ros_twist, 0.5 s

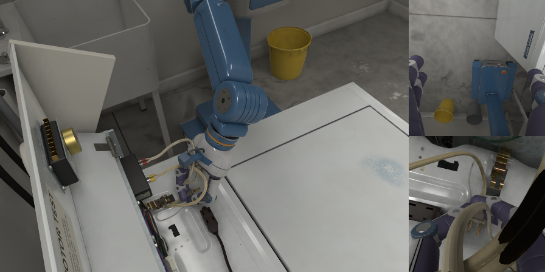R 675 -523 17, -3 -51 -86, -95 -25 18, 2, tips 0 -11 144, 12 0 143, -12 16 147. L 665 226 199, 1 0 -100, 0 -100 0, 126, tips 0 75 145, 12 -74 147, -12 -74 147. Camera 1080 -624 628, -64 24 -73, 43 90 -9

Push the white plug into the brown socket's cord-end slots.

right_twist: {linear: {x: 0.015, y: 0.028, z: 0.049}, angular: {x: -0.30, y: -0.02, z: 0.41}}
right_gripper: {position: 0.000}
right_thumb: {thumb_x: 0.000, thumb_y: -0.015, thumb_z: 0.008}
right_index: {index_x: 0.000, index_y: 0.009, index_z: 0.005}
right_middle: {middle_x: 0.000, middle_y: 0.005, middle_z: 0.002}
left_twist: {linear: {x: 0.000, y: 0.000, z: 0.000}, angular: {x: 0.00, y: 0.00, z: 0.00}}
left_gripper: {position: 0.126}
left_thumb: {thumb_x: 0.000, thumb_y: 0.000, thumb_z: 0.000}
left_index: {index_x: 0.000, index_y: 0.000, index_z: 0.000}
left_middle: {middle_x: 0.000, middle_y: 0.000, middle_z: 0.000}
